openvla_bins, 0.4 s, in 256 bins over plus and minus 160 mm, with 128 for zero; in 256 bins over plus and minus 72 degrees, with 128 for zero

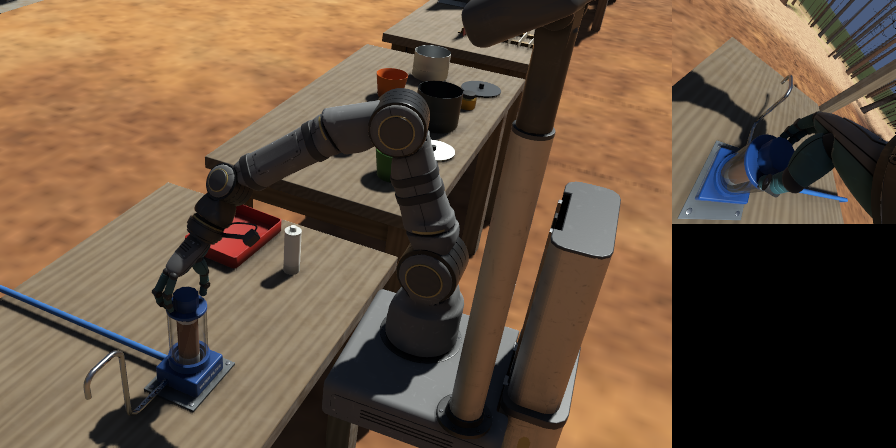R -263 130 1252, -6 83 55, -76 32 -57, 55, tips 13 6 104, 18 73 105, 4 73 105. Base. Camera 1003, 7 -84 -55

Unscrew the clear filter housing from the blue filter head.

129 128 129 125 164 152 173 128 128 128 128 128 128 128 128 128 128 128 128
